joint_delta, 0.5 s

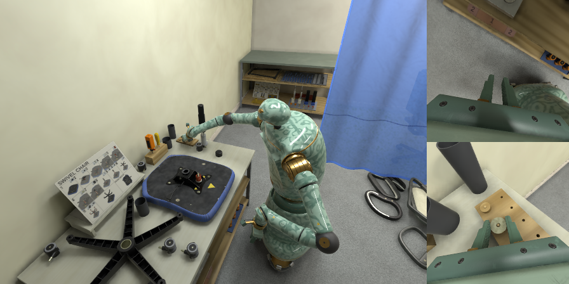R joints 87 51 -84 51 56 -66 102, 690 -622 675, 34 -62 -71, -88 -48 -1, 32. L joints 1 62 -21 138 60 -92 64, 364 301 600, 22 -2 -98, -25 -97 -4, 18. Torso joints 128. Base. Camera 605 1009 1745, -7 -82 -57, -99 12 -5

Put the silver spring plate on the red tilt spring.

R550540498570540430501498 L501499499499500499500500 B500500500
